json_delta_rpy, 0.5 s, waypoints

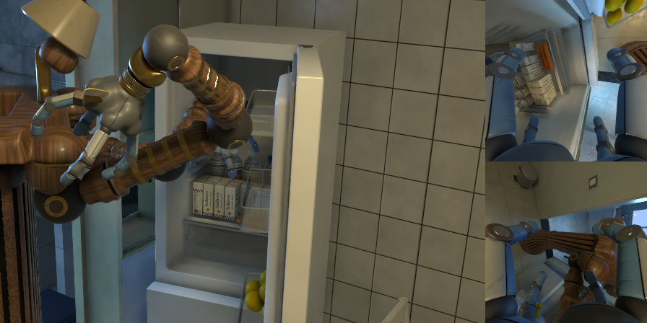R 144 -541 1904, -60 29 -75, 9 95 30, 143, tips 0 -84 180, 79 0 179, 0 79 179, -79 0 179. L 584 302 1631, 22 26 -94, 6 -96 -26, 195, tips 0 110 179, 110 0 179, 0 -110 179, -110 0 179. Camera 220 -1789 2267, 19 94 -29, 98 -19 4

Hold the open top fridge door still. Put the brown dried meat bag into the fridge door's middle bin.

{"right": {"position": {"x": -55.0, "y": 29.7, "z": 28.2}, "rotation": {"roll": -2.3, "pitch": 30.0, "yaw": -10.5}, "grip": 0.77, "thumb": {"thumb_x": 0.0, "thumb_y": -0.3, "thumb_z": -0.8}, "index": {"index_x": 5.5, "index_y": 0.0, "index_z": 0.3}, "middle": {"middle_x": 0.0, "middle_y": 5.5, "middle_z": 0.3}, "ring": {"ring_x": -5.5, "ring_y": 0.0, "ring_z": 0.3}}, "left": {"position": {"x": 17.5, "y": 47.3, "z": 31.8}, "rotation": {"roll": 12.0, "pitch": -10.3, "yaw": 0.6}}}
